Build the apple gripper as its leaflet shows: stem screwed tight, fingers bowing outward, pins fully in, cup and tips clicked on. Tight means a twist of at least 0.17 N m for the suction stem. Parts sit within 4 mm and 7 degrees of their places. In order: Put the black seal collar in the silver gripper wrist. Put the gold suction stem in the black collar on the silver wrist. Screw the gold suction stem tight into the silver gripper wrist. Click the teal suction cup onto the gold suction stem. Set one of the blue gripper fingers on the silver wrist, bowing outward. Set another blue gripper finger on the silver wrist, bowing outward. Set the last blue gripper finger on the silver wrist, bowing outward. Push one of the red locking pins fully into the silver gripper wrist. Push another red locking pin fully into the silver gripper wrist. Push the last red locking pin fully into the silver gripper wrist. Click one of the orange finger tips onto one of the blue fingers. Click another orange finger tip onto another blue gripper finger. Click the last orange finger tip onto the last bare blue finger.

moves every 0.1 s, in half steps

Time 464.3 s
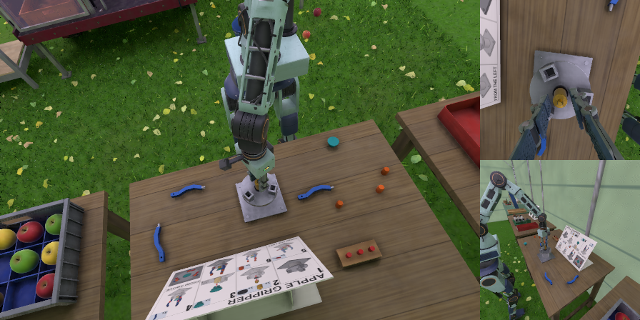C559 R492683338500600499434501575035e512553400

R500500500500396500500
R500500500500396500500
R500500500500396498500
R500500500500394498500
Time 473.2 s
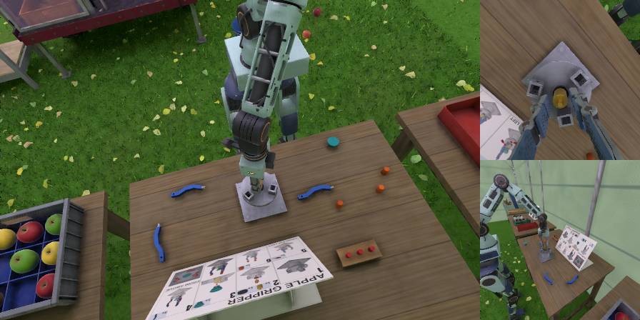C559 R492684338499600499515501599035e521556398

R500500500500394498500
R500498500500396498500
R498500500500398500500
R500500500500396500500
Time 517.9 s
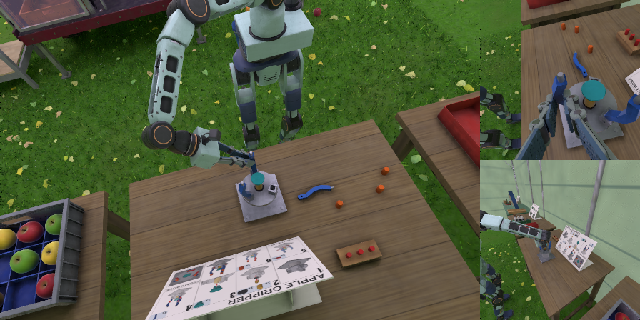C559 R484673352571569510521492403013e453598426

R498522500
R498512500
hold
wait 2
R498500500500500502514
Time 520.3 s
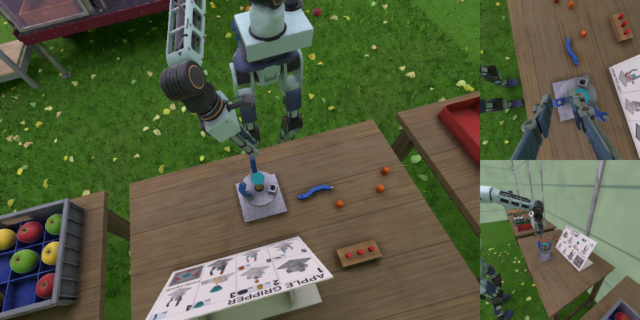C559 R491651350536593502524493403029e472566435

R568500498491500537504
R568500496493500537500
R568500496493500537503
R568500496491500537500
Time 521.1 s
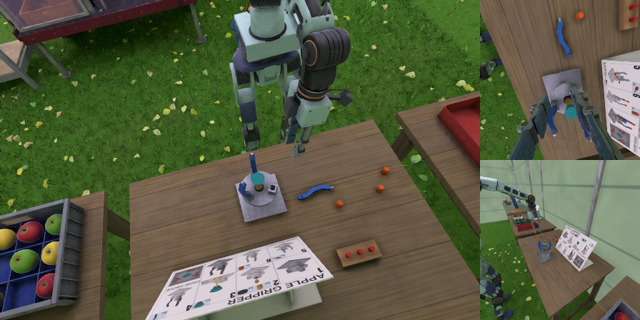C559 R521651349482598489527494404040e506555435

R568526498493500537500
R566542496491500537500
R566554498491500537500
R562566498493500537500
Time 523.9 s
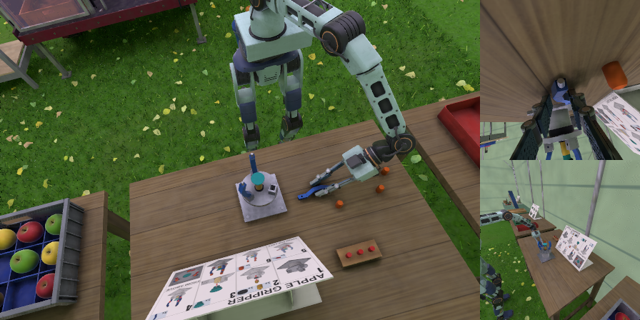C559 R544712343422558476528499404030e557620417

hold
R500500500500500500500
hold
hold
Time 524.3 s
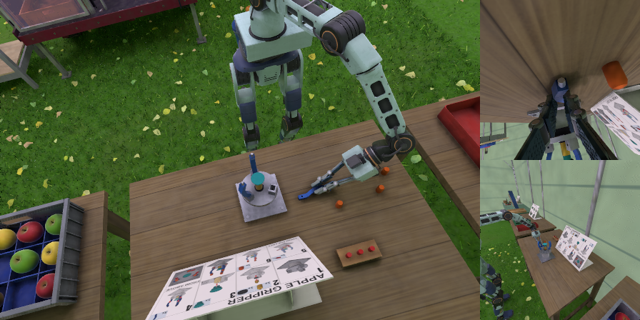C559 R544712343422558476528499404013e556620417

hold
R500496500
R500484500
R500470500
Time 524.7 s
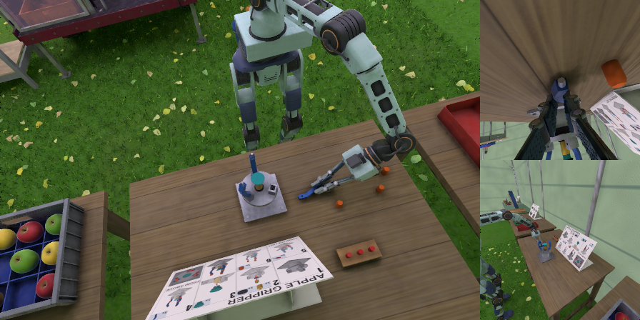C559 R544711343422558476528499404013e556618417

R500458500
R498454500
R500460500
R500472500
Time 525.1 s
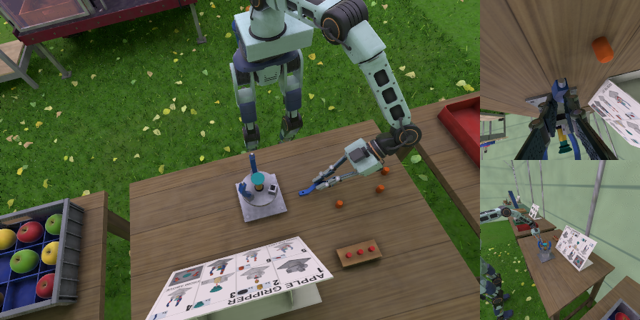C559 R544702343422558476529499404013e556610417

R500486500
hold
hold
hold
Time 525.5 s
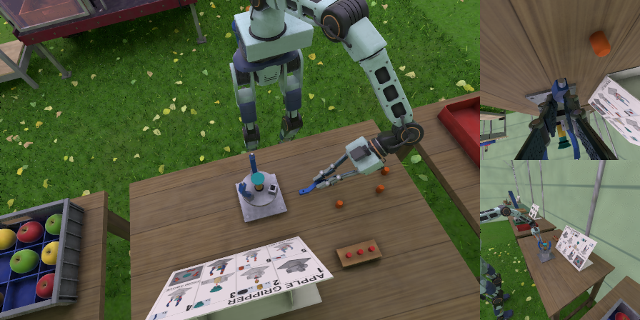C559 R544700343422558476528499404013e556609418

R496478500494502497500
R492454501489506493500
R490428499485510489500
R486412497479514488500
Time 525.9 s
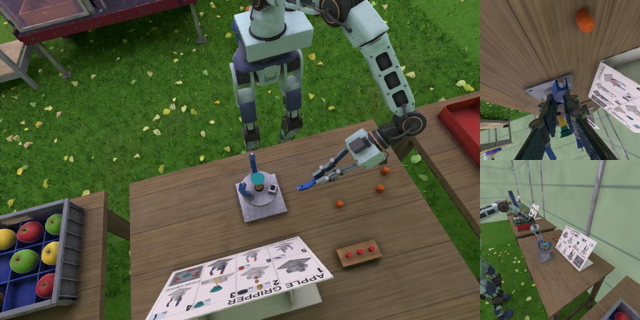C559 R542689343424560474523488403013e554599419

R484404496474516484500
R482406498474516482500
R480410498474518482500e462420524
R480422498474520482500
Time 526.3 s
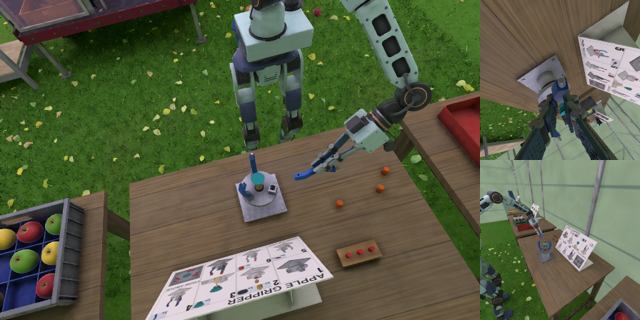C559 R538669343430565471508467406013e547580424

R480438496474520482500
R482446496474520480500
R482458498474518480500
R480470498474520480500
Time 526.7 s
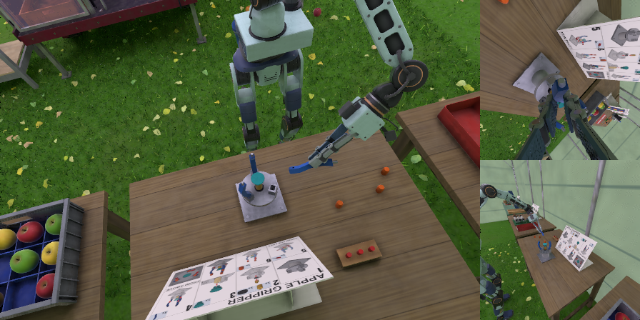C559 R534659342435569468489449415013e541569430

R480482496476520480500
R480488496476520478500
R480494498476520478500
R482498498476520480500
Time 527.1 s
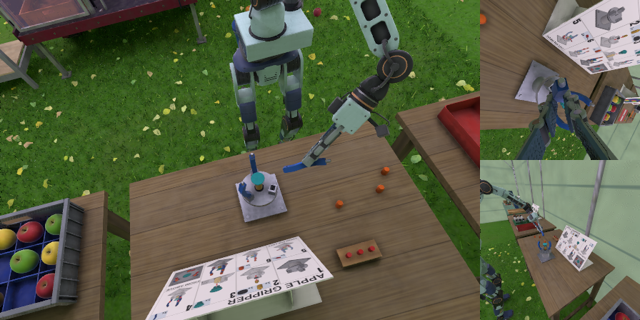C559 R529656341442573464467438428013e536562434

R482502496478520480500
R482502496478522478500
R480500498478522476500
R482498498480520478500
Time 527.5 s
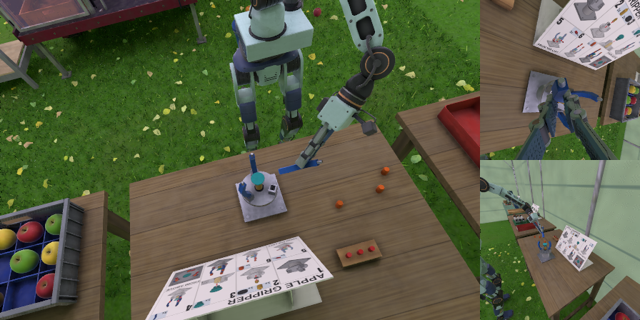C559 R525657340448576461446435446013e533558436

R480498498480522478500
R480500498480522476500
R482500498480522476500
R482500498482522478500
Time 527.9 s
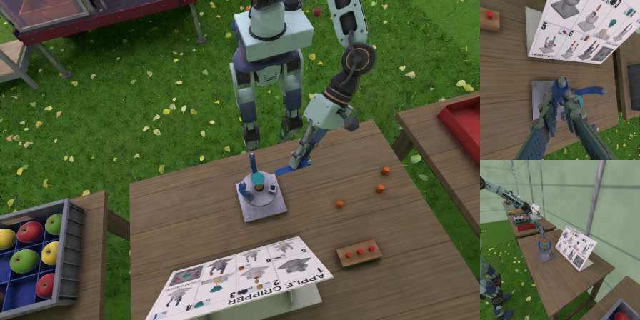C559 R521657340455578457427440466013e529555439

R480500498482522478500
R480500496482522476500
R480500498482522476500
R482500498484524475500
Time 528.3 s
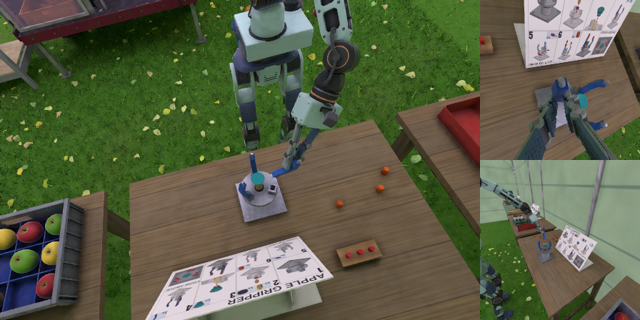C559 R517657339461580454415450485013e526552442

R482500498484524475500
R480500496484524475500
R480500498483522473500
R482500498485522473500
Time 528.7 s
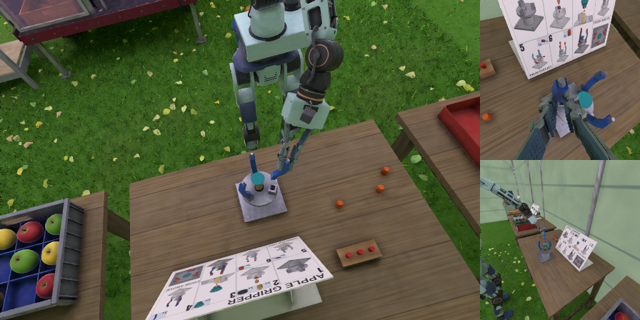C559 R513657338469581450406467506013e523550444

R480500498485524473500
R482502498488524475500
R484522498490520477500
R486540497490516481500
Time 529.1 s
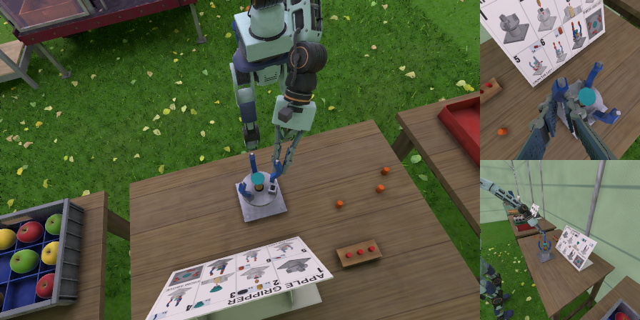C559 R508660338476582447404489526013e521549444

R490546499495510488500
R498538500
R500522502500500500500
R502508500
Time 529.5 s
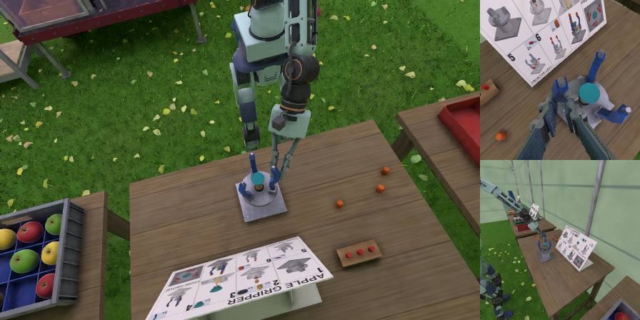C559 R508667337478582447404493529013e523552441

hold
hold
R502510500498500500500
R504518500498500498500
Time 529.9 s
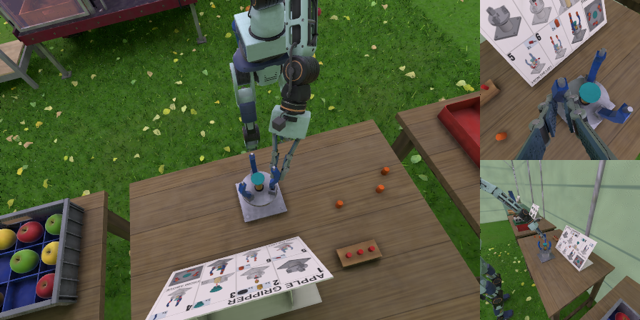C559 R508668338478581446404493529013e524552441

R504520500
R500516500
R500520500
R500524500
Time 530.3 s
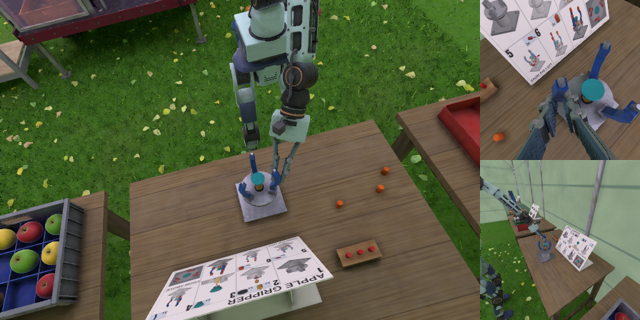C559 R508673337478581446404494529013e526554439

R500526500
R500522500
R500514500
hold
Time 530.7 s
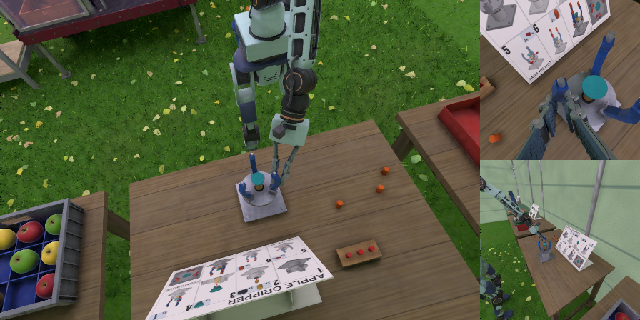C559 R508676337478581446404494529013e529557437

hold
R500502500
R500500500500500500514
R500500500500500500511
hold
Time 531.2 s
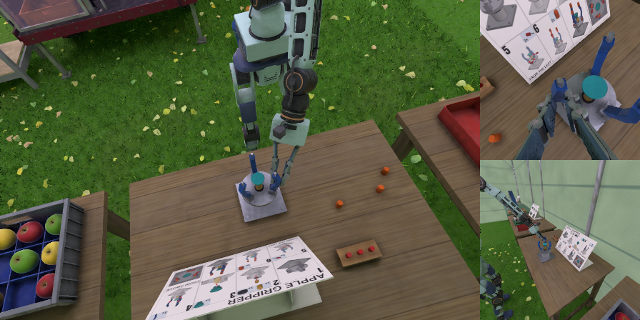C559 R508676337478581446404493529021e530557437

hold
hold
hold
R505482514
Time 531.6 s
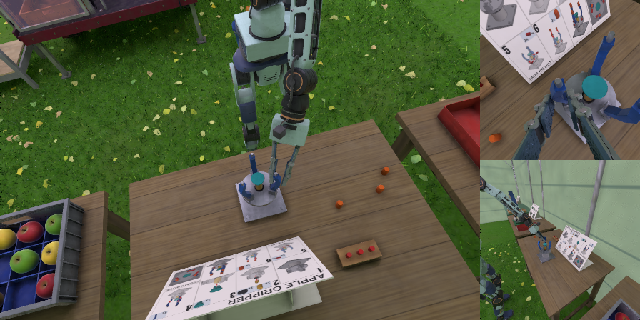C559 R508676338478581446404493529024e529557437

R512464525500502498500
R527454530499508492500e480466540
R540462524496514484500
R547478512496520476500
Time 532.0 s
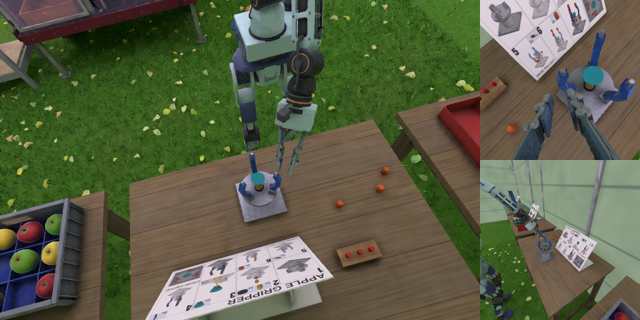C559 R515667343481582446407502536024e527551445

R550494499495524472500
R547500491495526470500
R543502490497524470505
R537500486497524468500
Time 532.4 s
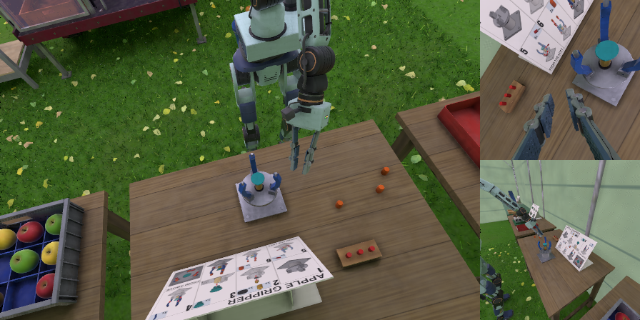C559 R525667342489584446418523552027e526550445

R529500483497524470500
R526502481497526470500
R528502479497526470500
R526500477499524470500
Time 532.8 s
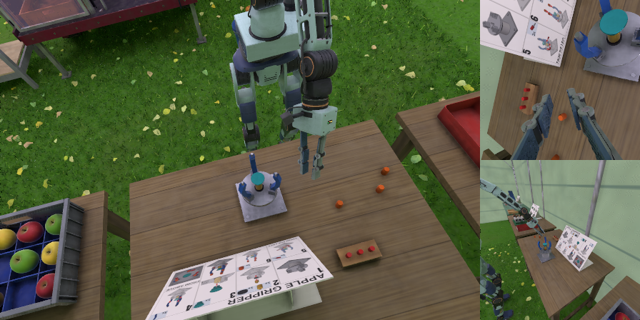C559 R531667338497584446437540566029e523551442

R522498478499524470503
R522500478501526470500
R526500477501526470505
R526500479501524472500
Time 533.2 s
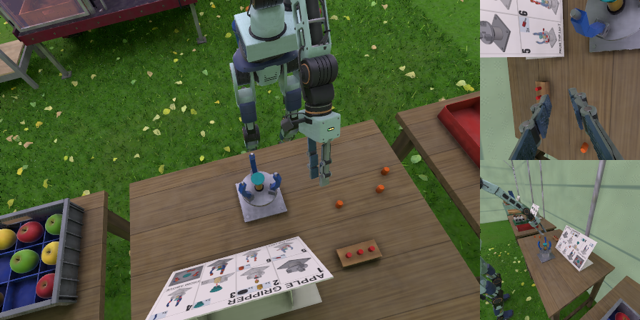C559 R536667333505585447458550576034e519554438

R524500480501524472500
R524500478503526470500
R524500478503526470504
R524500478503524472500
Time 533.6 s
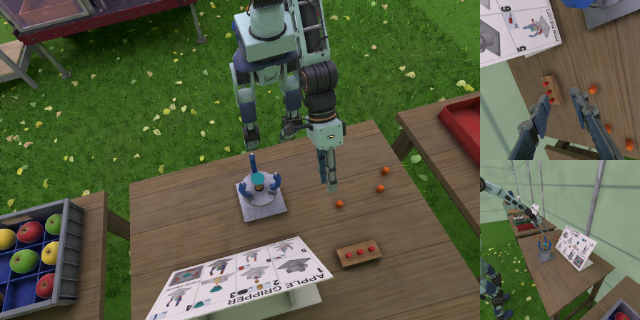C559 R542667328514584447488554583038e516556434

R524502478505524471500
R522504476507524469500
R516508474507524469503
R513510471505524471500
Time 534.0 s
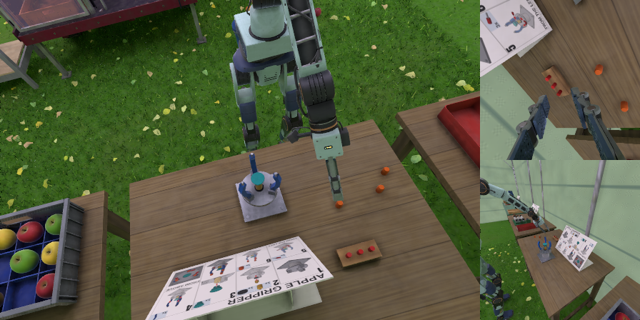C559 R546668323523583449516549586041e512560430

R513514469507524471500
R509518467509526471500
R503522464509524471500
R500526462509524471500
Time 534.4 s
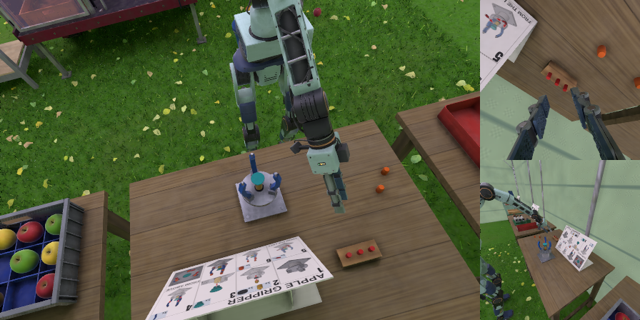C559 R548671316530581450538538584041e508568423

R498528460509524471500e465550465
R496532458509524471500
R492532455511524471500
R492534457511522471500
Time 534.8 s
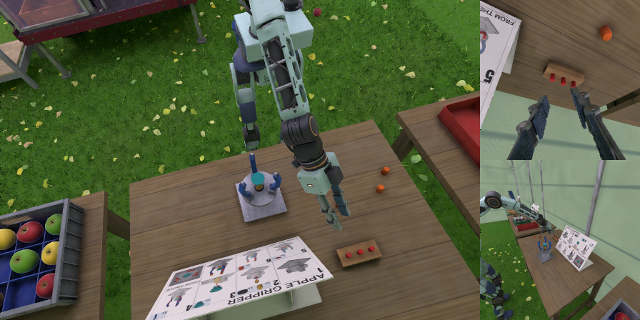C559 R547679306539578451562518577041e502579415

R494536456511522473500
R496548458510520477500
R503558464508516481500
R505558473505510487500
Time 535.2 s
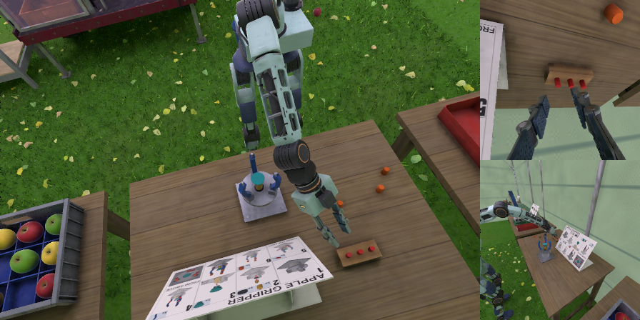C559 R546690297545575451573501569041e500595408

R505542485
R504522496
hold
hold
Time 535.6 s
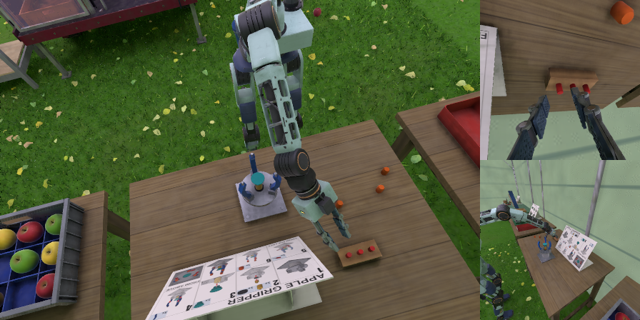C559 R547694296546574451573500568041e501601406

R500500500
R502502498500500500490
R509516489
R518530478500500500486
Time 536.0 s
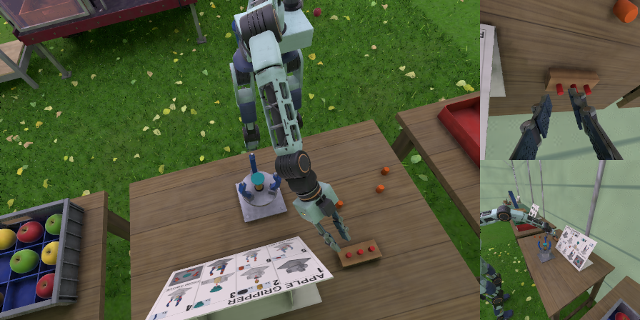C559 R548695295546574451573500568032e501603406

R524538474
R522534474
R518530480
R515524485
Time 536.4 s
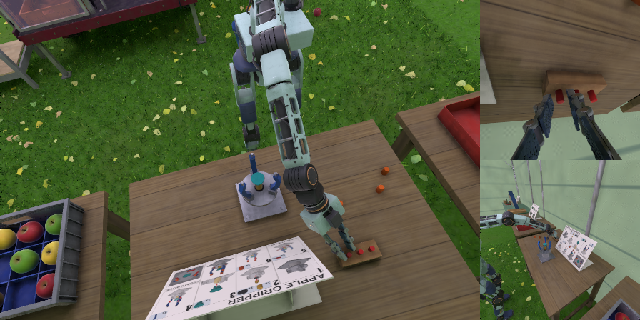C559 R553704290546574451573500568026e508615403

R509514491
R502504496
hold
R500500500500500500473
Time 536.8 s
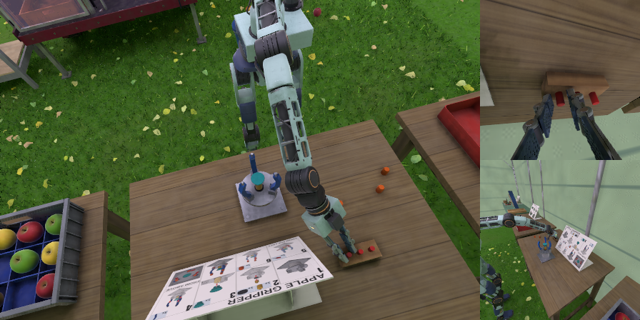C559 R553705289546574451573500568026e509618403

hold
hold
hold
hold
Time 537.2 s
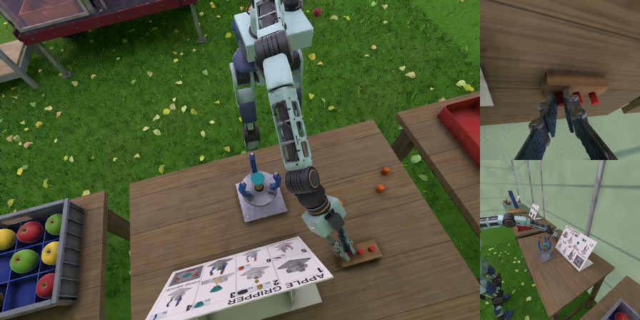C559 R553705289546574451573500568013e509618403

hold
R500496500
R500486498
R500472498
R500462500
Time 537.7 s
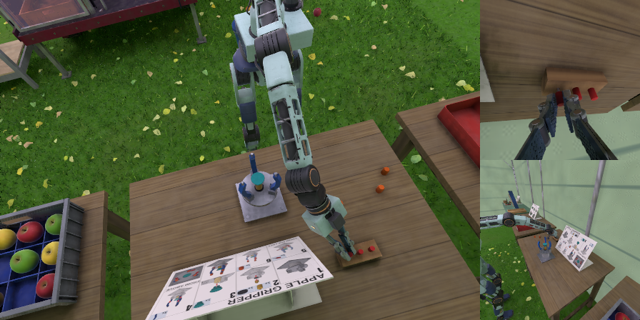C559 R553702288546574451573500568013e509616403

R498458502
R498460500
R500468500
R502482500
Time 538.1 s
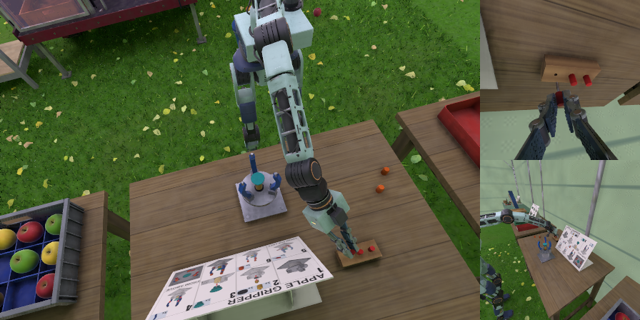C559 R553693289546574451573500568013e509610404

hold
hold
hold
hold
R492480505496494504500
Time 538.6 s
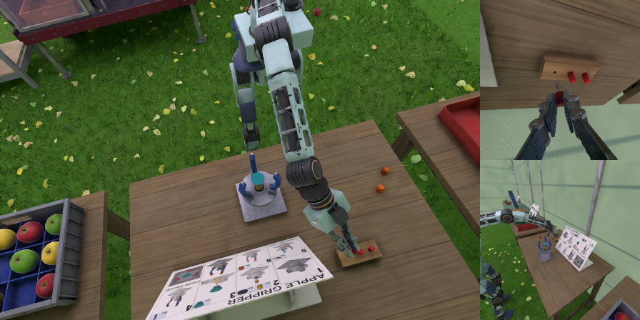C559 R553693289546574451573500568013e509609404

R483456512491486509500
R472430519487480513500
R466418523485476515500
R466410525484472518500
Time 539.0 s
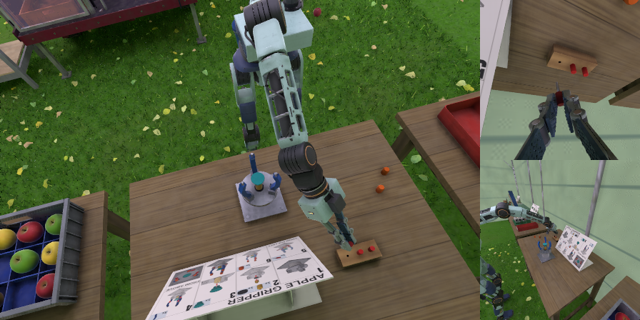C559 R549682291545574450565511575013e503595408

R464406526484470518500
R464408526484470518500
R462410526484472518500e463442534
R464418526484472518500
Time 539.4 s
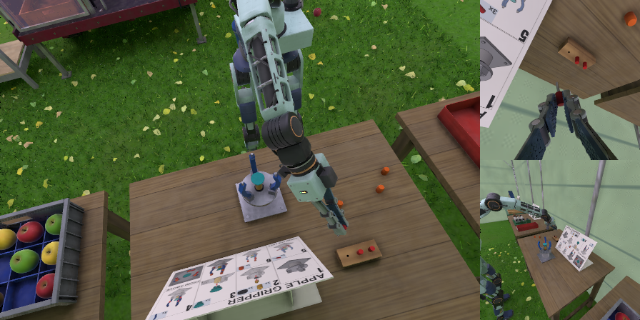C559 R540659298546573450543532585013e496581415

R462424526482470518500
R462434526482472518500
R460442526484472518500
R460454528484472518500
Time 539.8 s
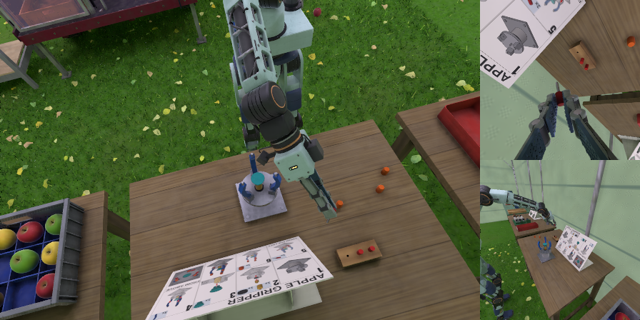C559 R532644303547572449519548586013e489571423

R458464528482472518500
R458472528482472518500
R457478530482472520500
R457488530484472518500
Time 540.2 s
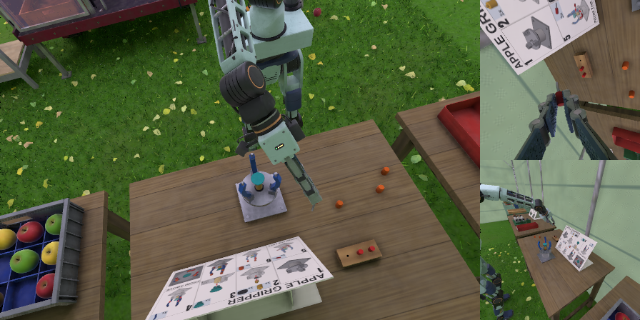C559 R524638309547572449497560580013e481566430

R457496532484472518500
R455500530482474518500
R455500530482474518500
R455500532482472520500
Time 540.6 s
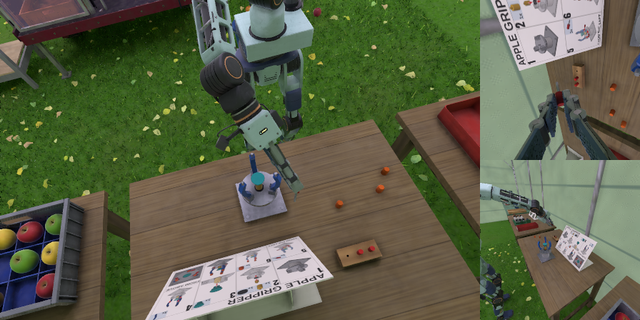C559 R513637316548571448470569566013e473564437

R457500532482472520500
R457500532482472518500e457502532
R455500532482472518500e455504532
R455500530482474518500e459504532
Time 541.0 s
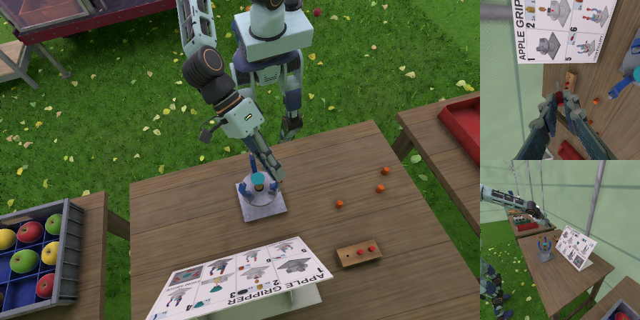C559 R504637322548570448450571550013e464563444

R457500530482474518500
R457500532482472520500
R455500532482472520500
R455500530482474518500
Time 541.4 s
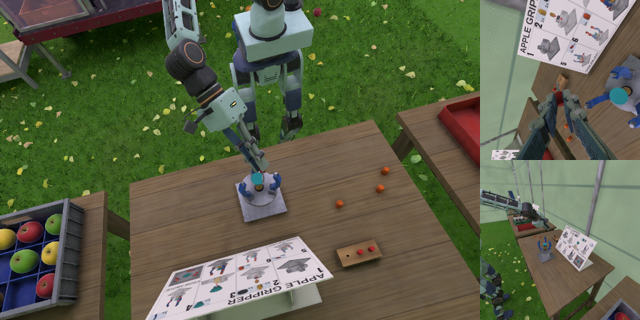C559 R493637330549570447430567524013e456564451

R457500530482474518500
R455500532482474520500
R457500532482474520500
R457500530482474520500
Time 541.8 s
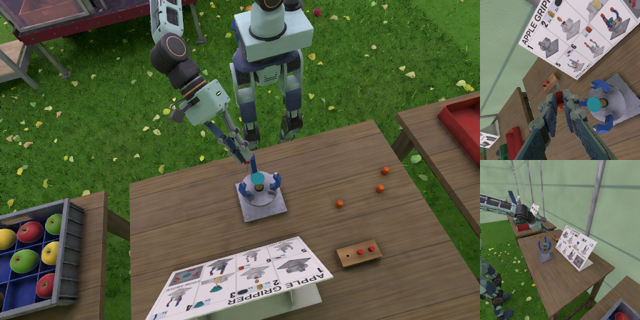C559 R483637337549569447419558500013e449566459

R457502530482474518500
R457506530482472518500
R459512530480472520500
R464522526480474520500
